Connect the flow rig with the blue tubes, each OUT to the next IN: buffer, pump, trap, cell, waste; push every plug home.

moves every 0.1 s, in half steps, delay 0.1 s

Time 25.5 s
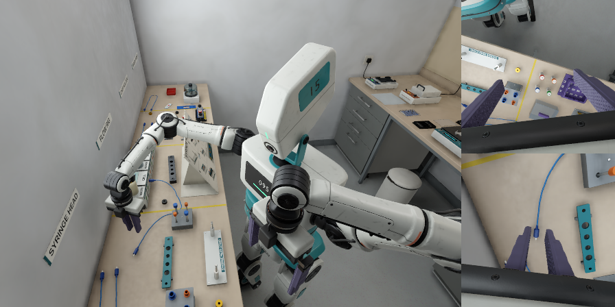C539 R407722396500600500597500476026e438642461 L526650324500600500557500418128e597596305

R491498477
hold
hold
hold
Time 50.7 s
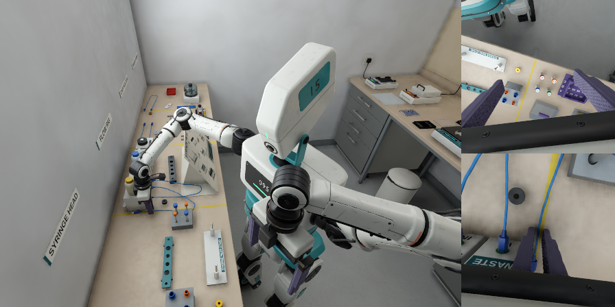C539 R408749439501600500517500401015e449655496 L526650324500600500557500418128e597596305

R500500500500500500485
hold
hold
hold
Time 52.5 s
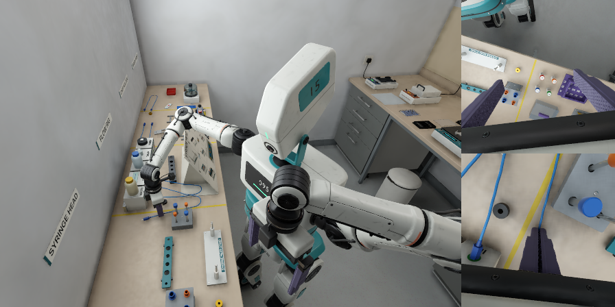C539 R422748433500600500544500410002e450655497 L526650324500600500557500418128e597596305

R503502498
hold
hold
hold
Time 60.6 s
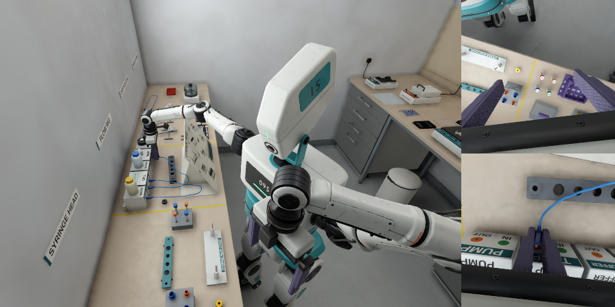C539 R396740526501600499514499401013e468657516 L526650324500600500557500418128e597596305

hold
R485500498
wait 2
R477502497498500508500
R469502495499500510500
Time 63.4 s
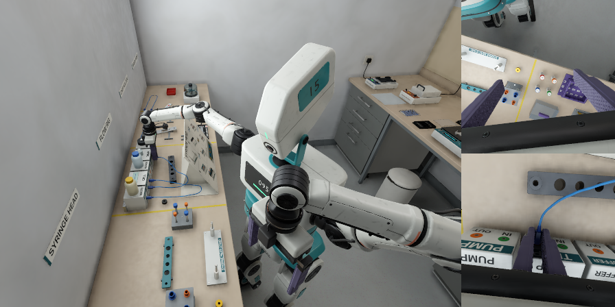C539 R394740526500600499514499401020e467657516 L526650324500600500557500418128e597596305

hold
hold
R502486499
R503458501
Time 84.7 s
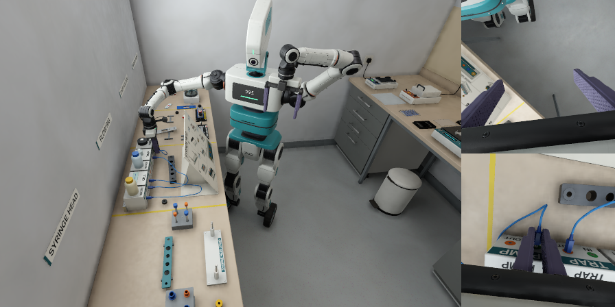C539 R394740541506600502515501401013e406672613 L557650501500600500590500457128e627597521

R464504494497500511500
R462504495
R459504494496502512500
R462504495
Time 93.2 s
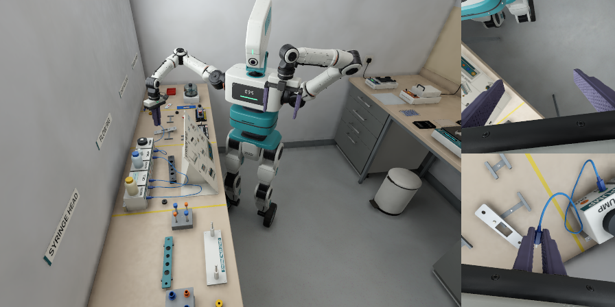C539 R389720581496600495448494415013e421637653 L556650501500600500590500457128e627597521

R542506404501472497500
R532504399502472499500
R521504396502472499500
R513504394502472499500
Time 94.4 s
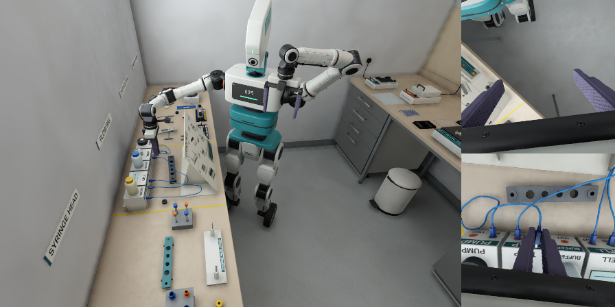C539 R402723512500600500509500400013e409674587 L556650501500600500590500457128e627597521

R504556425498492501500
R502574452
R498566478
R499546494
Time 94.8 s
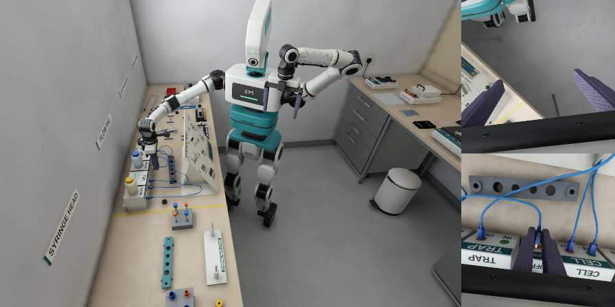C539 R403736498500600501515501401013e416677571 L556650501500600500590500457128e627597521

R500524500
hold
hold
hold
R493498500
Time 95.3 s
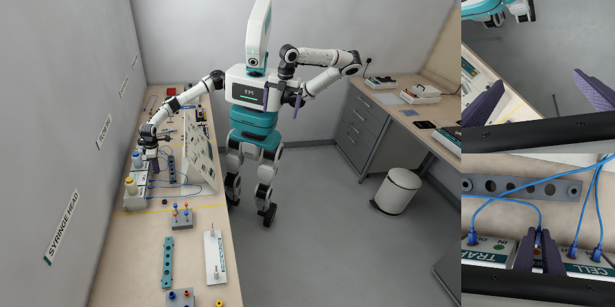C539 R403740498500600500514500401013e417679571 L556650501500600500590500457128e627597521

R486498499
R486498497
R489500497
R490500499
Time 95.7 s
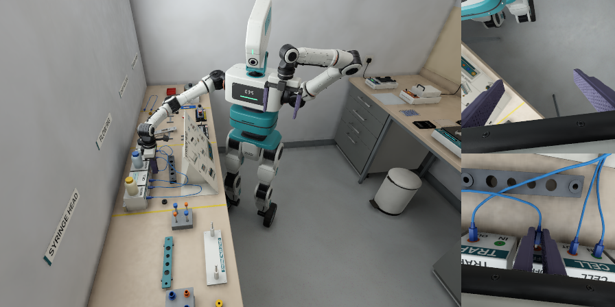C539 R401740498500600500514500401013e417678571 L556650501500600500590500457128e627597521

R487500498
R485500498499500503500
R483500499
R483500499499500505500
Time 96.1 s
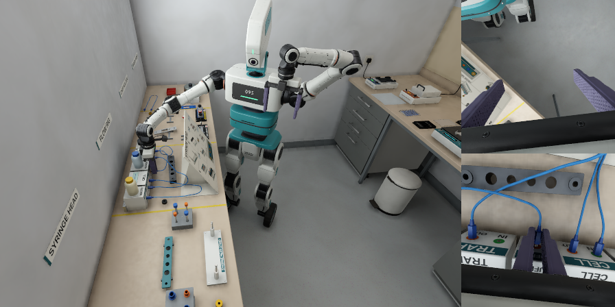C539 R400740497501600501515500401013e418678570 L557650501500600500590500457128e627597521

hold
hold
R477500497497502507500
R470500497498502508500
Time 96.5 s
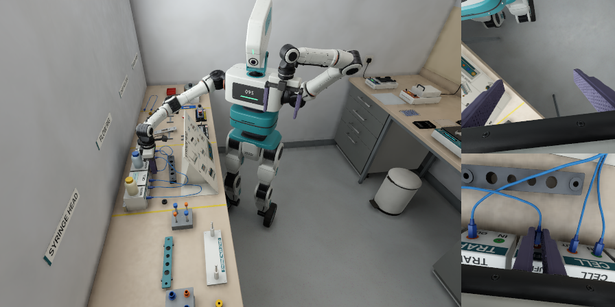C539 R400740497501600501515501401013e418678570 L557650501500600500590500457128e627597521

R466502497499502510500
R462502495497502511500
R459502494
R460502496495502510500
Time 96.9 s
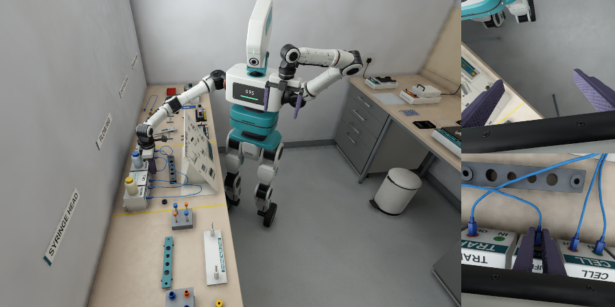C539 R398740497499600501515501401013e418678569 L557650501500600500590500457128e627597521

R465502496
R462502495497502511500
hold
hold
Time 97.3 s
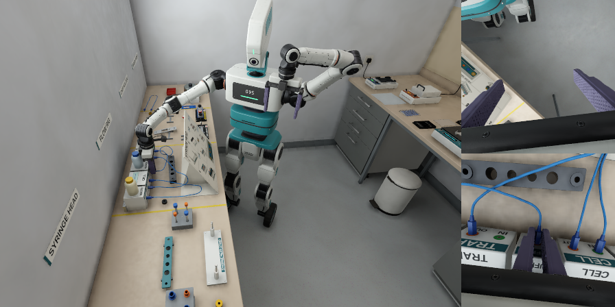C539 R398740497499600501515501401013e418678569 L557650502500600500590500457128e627597521

hold
R465502496
R473500498496502509500
R483500499496502505500
R494500501498502501500
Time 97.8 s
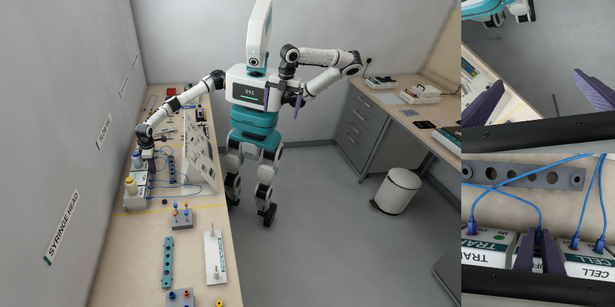C539 R398740497499600501515501401013e418678569 L557650501500600500590500457128e627597521

R501498502500500500500
R504498502500500500500
hold
hold
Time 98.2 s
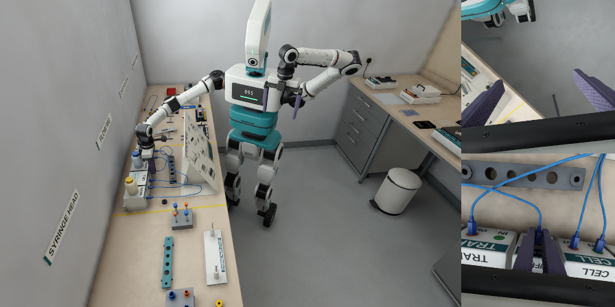C539 R398740497499600500515500401013e417678570 L556650501500600500590500457128e627597521

R504498502500500500513
hold
hold
hold
hold
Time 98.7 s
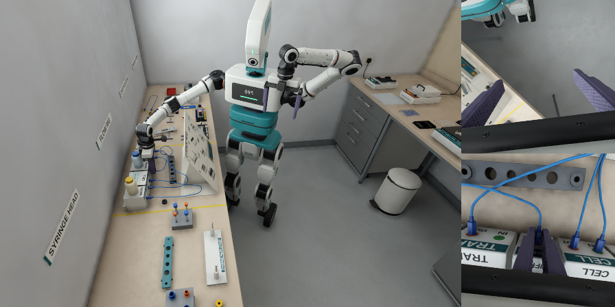C539 R398740497499600500515500401013e417678570 L556650501500600500590500457128e627597521

hold
R500498500
R503476501e495486499
R503450505e489476505
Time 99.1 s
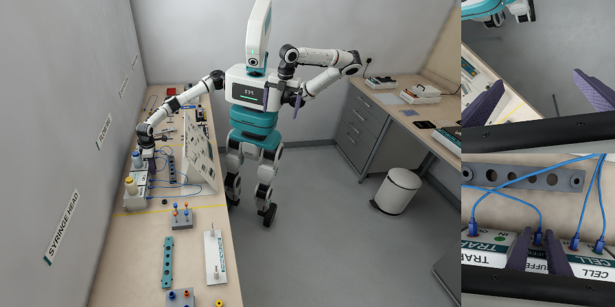C539 R399739498499600500515500401026e417678570 L556650501500600500590500457128e627597521

R500440528e479478527
R499446557
R495468585
R495490604501500497500
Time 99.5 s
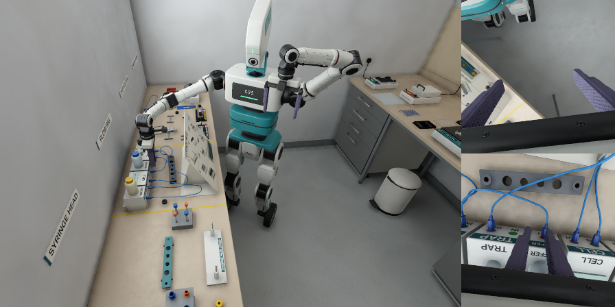C539 R399729502499600500515500401026e413674577 L556650501500600500590500457128e627596521

R496498610
R496500610
R495502611
R495502611
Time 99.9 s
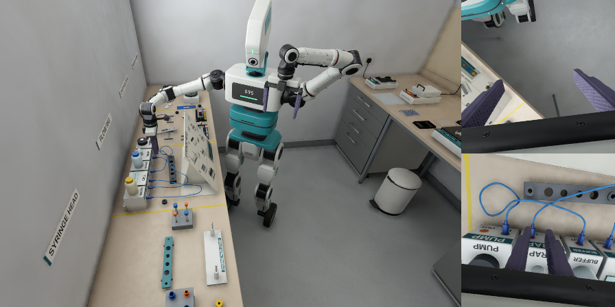C539 R398726527499600499515499401026e406674600 L556650501500600500590500457128e627596521

R496500610502494499500
R496500610503486498500
R494500609503476498500
R489500609504470500500
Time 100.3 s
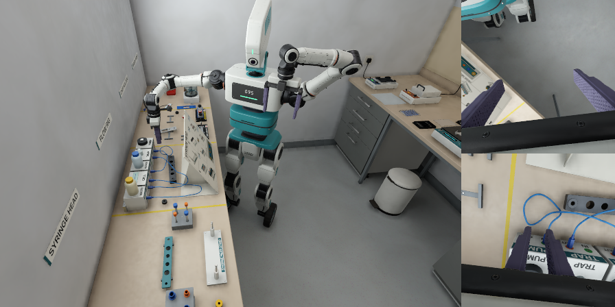C539 R397726551499600500520500402026e406665625 L556650501500600500590500457128e627596521

R484498608504468500500
R478498607503468501500e543416575
R471496606503468501500e548428567
R465496605503468501500
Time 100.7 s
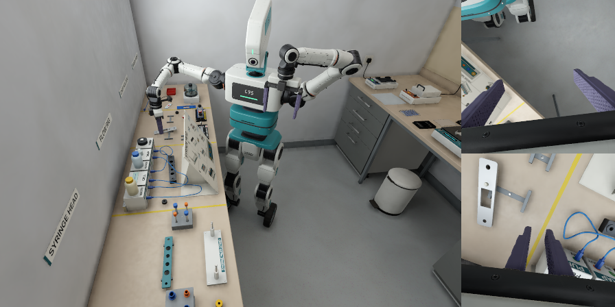C539 R394726575498600502542502409026e414645645 L556650501500600500590500457128e627597521

R459496602503468501500
R456496601504468502500
R455494600504468502500
R455494600504466502500
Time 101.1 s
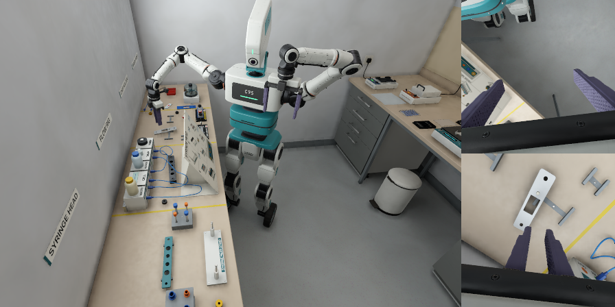C539 R385725598497600503563504422026e425633656 L556650501500600500590500457128e627596521

R457494599504466502500
R457494599504468502500
R455494600502468503500
R455496600502466503500
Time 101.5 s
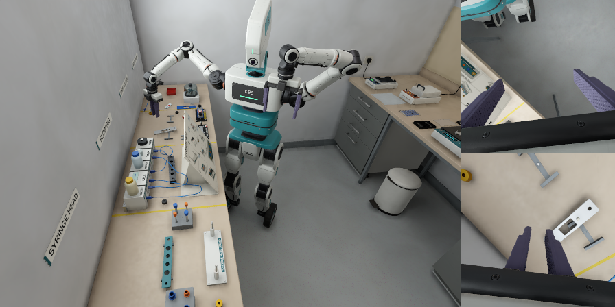C539 R375724620495600504580506440026e432629662 L556650501500600500590500457128e627596521

R458496600504466502500
R455494600504468502500
R455494600502468503500
R455496600502466503500
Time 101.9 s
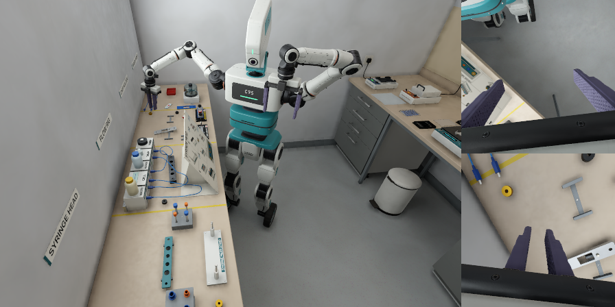C539 R367723639492600503591508459026e436630666 L556650501500600500590500457128e627596521

R457494599502466503500
R456494597502468503500
R458496593502470503500
R462496584502472503500
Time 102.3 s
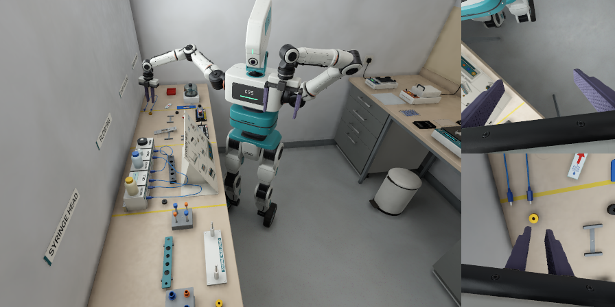C539 R356721664490599501598510486026e436637668 L556650501500600500590500457128e627596521

R471496564502478503500
R481498542501486502500
R491498520501492502500
hold
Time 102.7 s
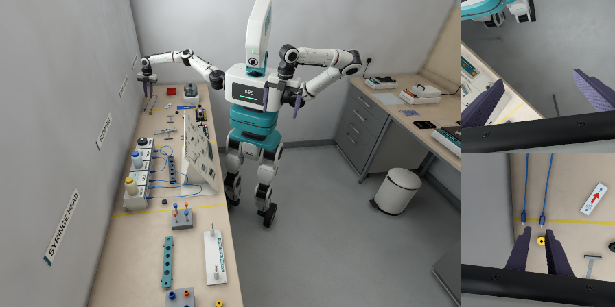C539 R349721678488599499599512502026e431643665 L556650501500600500590500457128e627596521

hold
hold
R499526498
R499554498502500499500
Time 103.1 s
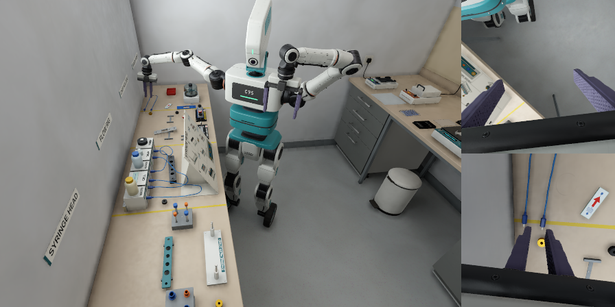C539 R349721679488599499599512503026e431643666 L556650501500600500590500457128e627596521

R501574497502498499500
R502582499
R502580499500498500500
R500572500
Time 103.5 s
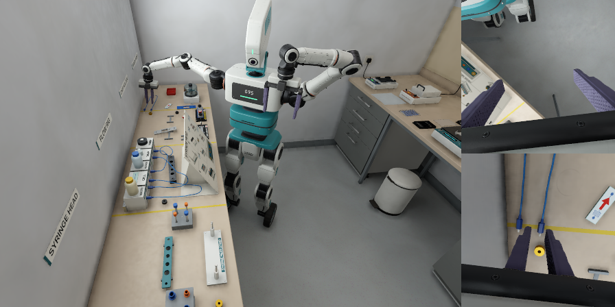C539 R349736678488599500599512504026e429650665 L556650501500600500590500457128e627596521

R499554498
R500536500
R500516500
R499504503
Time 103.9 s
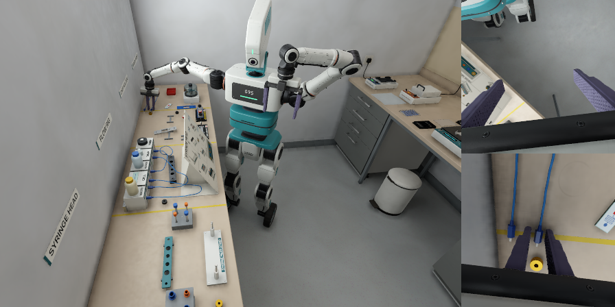C539 R349748678488599500599512505026e426656663 L556650501500600500590500457128e627596521

R499504503500500500474
hold
hold
hold
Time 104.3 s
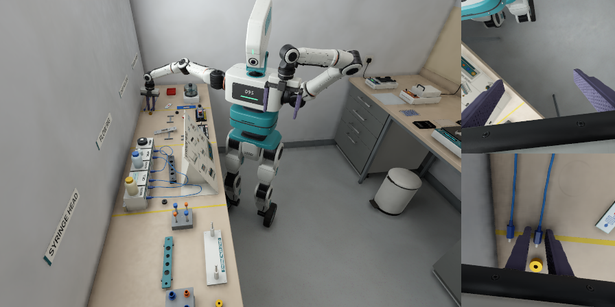C539 R349748678488599499599512505026e426656662 L557650501500600500590500457128e627596521

hold
R500502500
hold
hold
R500480500
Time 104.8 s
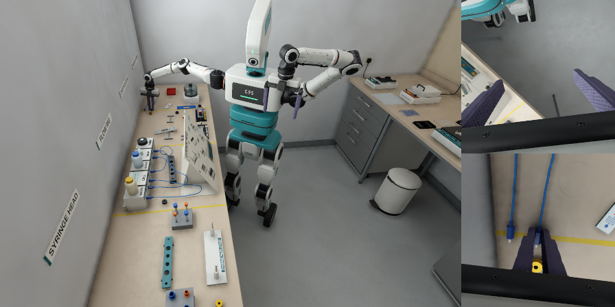C539 R349748678488599500599512505013e426656662 L556650501500600500590500457128e627596521

R499452498
R499424498
R497404495
R498396497
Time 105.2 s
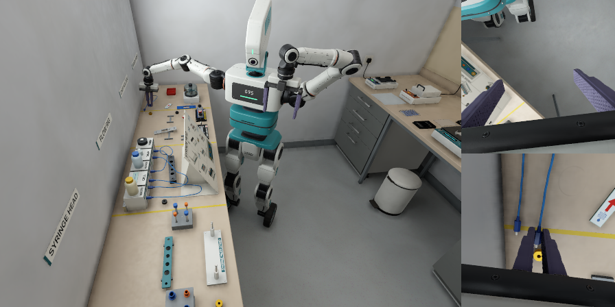C539 R349736678488599500599512505013e428651664 L556650501500600500590500457128e627596521

R498394497
R496392498500504500500
R496392498501508502500e503454493
R496392500502512503500e508450490
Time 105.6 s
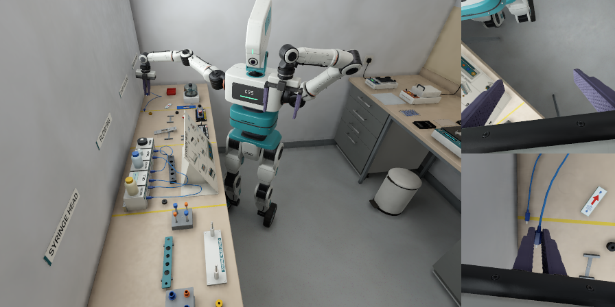C539 R348712677488599501599512503013e430642665 L556650501500600500590500457128e627596521

R496390500502518508500
R494390501505520511500
R494392501507520515500
R493392500505520516500
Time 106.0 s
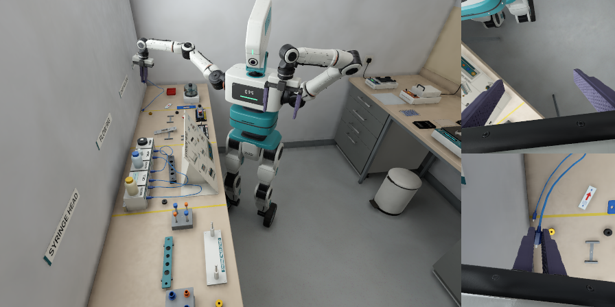C539 R347688678481598506598519491013e433631664 L556650501500600500590500457128e627597521

R493392500505520516500
R492392502505520516500e515450482
R492392502503520517500e512448477
R492392495501518518500
